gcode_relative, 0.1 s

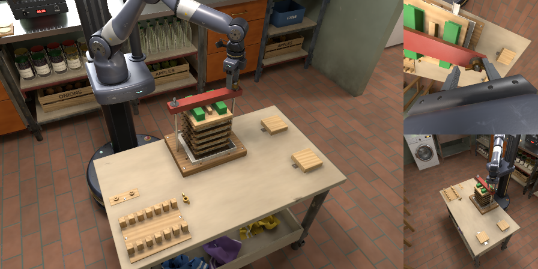R 456 418 346, 0 0 -100, -59 80 0, 56. Base. Camera 1335 -139 1055, -64 31 -70, 42 91 1

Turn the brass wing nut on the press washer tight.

G91 G1 X14.1 Y2.9 Z0.3 A-0.2 B0.1 C2.8 S56.2
